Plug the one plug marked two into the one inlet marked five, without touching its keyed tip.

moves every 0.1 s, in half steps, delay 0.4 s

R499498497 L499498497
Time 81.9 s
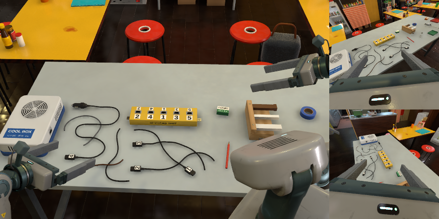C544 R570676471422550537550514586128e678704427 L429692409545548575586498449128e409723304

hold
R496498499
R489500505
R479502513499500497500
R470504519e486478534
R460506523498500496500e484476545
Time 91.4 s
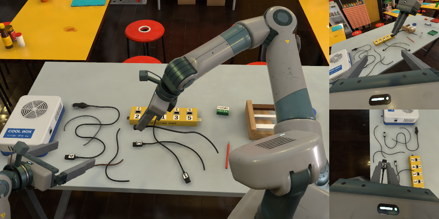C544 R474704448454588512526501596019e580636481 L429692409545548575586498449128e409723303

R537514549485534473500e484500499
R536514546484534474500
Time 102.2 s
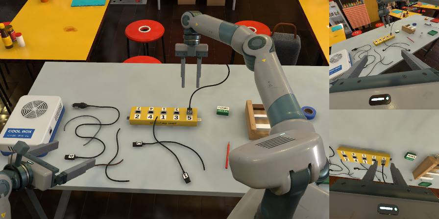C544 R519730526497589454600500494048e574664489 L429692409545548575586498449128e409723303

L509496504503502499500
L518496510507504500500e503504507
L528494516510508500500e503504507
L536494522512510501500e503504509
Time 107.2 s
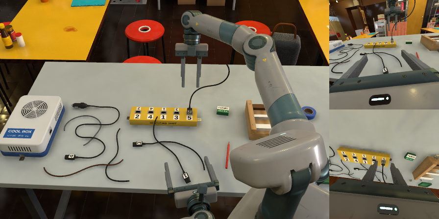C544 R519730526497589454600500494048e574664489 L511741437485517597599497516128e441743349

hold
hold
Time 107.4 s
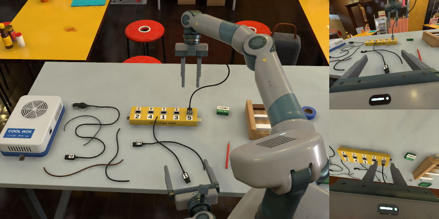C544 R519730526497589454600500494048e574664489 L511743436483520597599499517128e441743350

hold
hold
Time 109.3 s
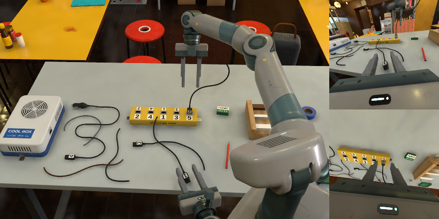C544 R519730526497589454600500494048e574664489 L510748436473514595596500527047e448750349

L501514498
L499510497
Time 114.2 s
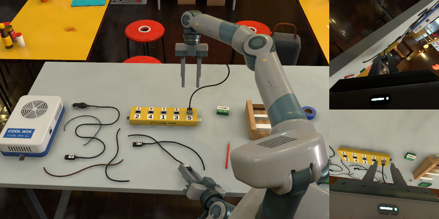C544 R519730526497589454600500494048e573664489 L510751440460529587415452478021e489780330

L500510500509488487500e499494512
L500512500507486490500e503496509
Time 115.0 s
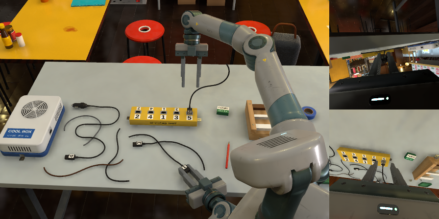C544 R519730526497589454600500494048e573664489 L509753440455528585411497454021e488779333

hold
hold
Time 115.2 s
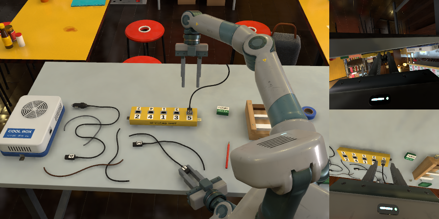C544 R519730526497589454600500494048e573664489 L509755440454528584412500452021e487778333

L499498497
L499498497501500498510
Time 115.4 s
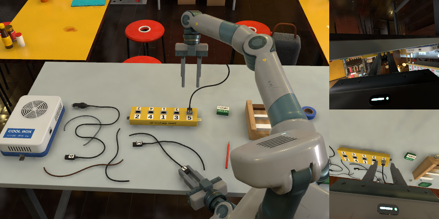C544 R519730526497589454600500494048e573664489 L509755440453528584413500451021e487778333

L499498497501500498505
hold
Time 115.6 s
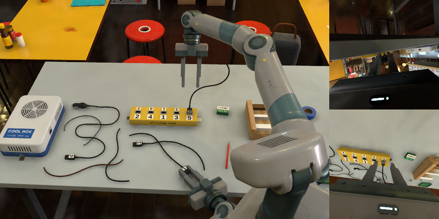C544 R519730526497589454600500494048e573664489 L509755440453528584413500451021e487778333

hold
L501498498502500501506
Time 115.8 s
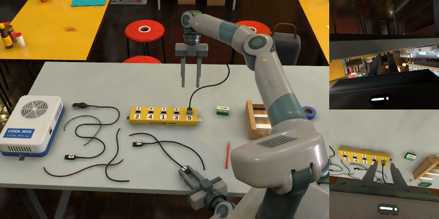C544 R519730526497589454600500494048e573664489 L509755440453528584413500451021e487778333

hold
hold
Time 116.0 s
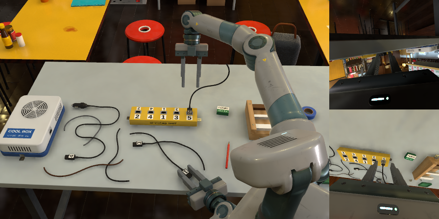C544 R519730526497589454600500494048e573664489 L509755440453528584413500451026e487778333

L499498497
L499498497500500500506
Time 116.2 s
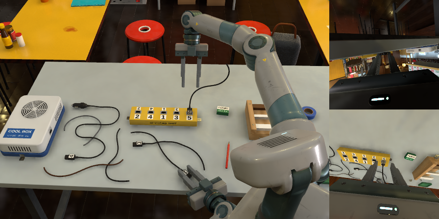C544 R519730526497589454600500494048e573664489 L509755440453528584413501451026e487778333

hold
L499494497
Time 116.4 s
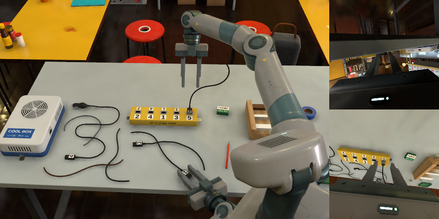C544 R519730526497589454600500494048e573664489 L509755440453528584413500451032e487778333

L499484497e490492518
L499468497500502500500e481484528
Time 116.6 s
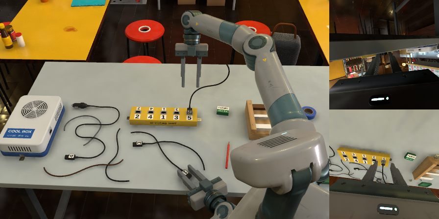C544 R519730526497589454600500494048e573664489 L509755440453527584413500451032e487778333

L499448497498510499500e472478534
L495432497494518498500e463474533
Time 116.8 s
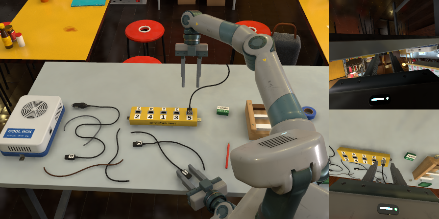C544 R519730526497589454600500494048e573664489 L509755440453528584413500451038e487778333

L491420496492528497500e450470534
L491420496492532497500e444466532
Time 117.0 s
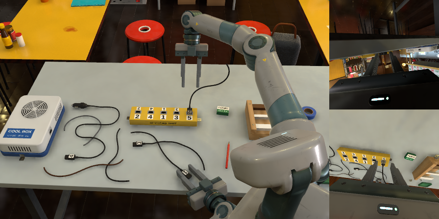C544 R519730526497589454600500494048e573664489 L509755440453527584413500451038e487778334

L493434495492528497500e452468528
L496452495494520498500e465474522
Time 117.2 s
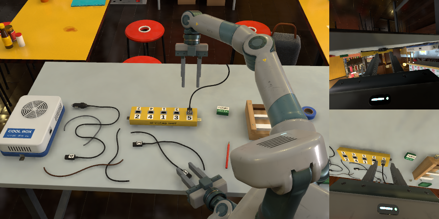C544 R519730526497589454600500494048e573664489 L509751440455528585412500453038e484776337

L498472496
hold
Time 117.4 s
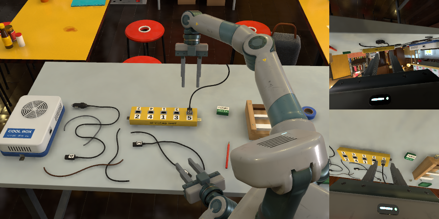C544 R519730526497589454600500494048e573664489 L508744440462530587408500460038e480774339

hold
hold
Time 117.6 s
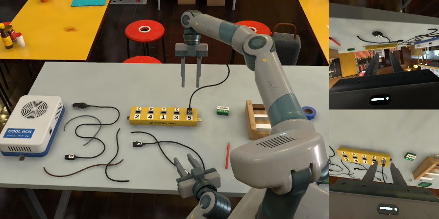C544 R519730526497589454600500494048e573664489 L508737440471533590405500469038e475771342

hold
hold
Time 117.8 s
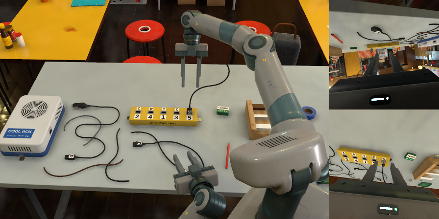C544 R519730526497589454600500494048e573664489 L507734440475535591404500474038e473769344

hold
hold
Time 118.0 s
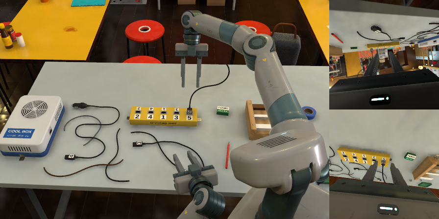C544 R519730526497589454600500494048e573664489 L507734440475535590404500474038e473769344

hold
hold
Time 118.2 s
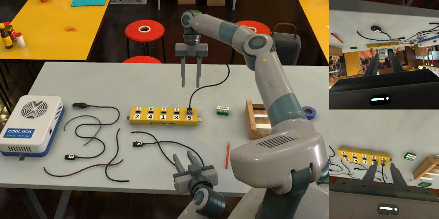C544 R519730526497589454600500494048e573664489 L507734440475535590404500474038e473769344

hold
hold
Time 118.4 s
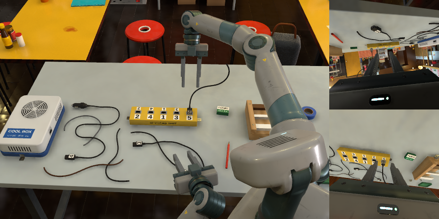C544 R519730526497589454600500494048e573664489 L507734440475535590404500474038e473769344

hold
hold
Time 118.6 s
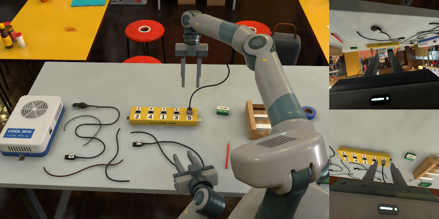C544 R519730526497589454600500494048e573664489 L507734440475535590404500474038e473769344

done
